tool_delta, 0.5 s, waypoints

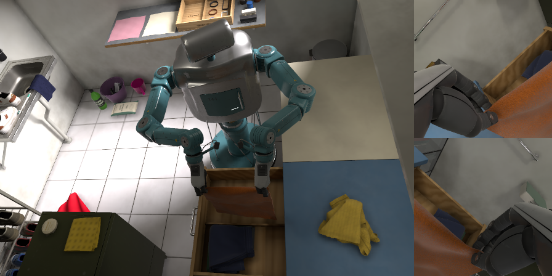R -278 1110 564, 0 100 1, -12 1 -99, 0, tips 14 40 123, 20 56 125, 4 55 125. L -54 1110 536, 0 100 1, 12 -1 99, 0, tips 20 -41 123, 21 -57 125, 4 -56 124. Base. Camera 2121, -19 79 58, 97 24 0

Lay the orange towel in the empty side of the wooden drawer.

R497365632488500497499t504517493i500488495m500495498 L503642632512500497499t498484493i500513495m501505498 B500500500
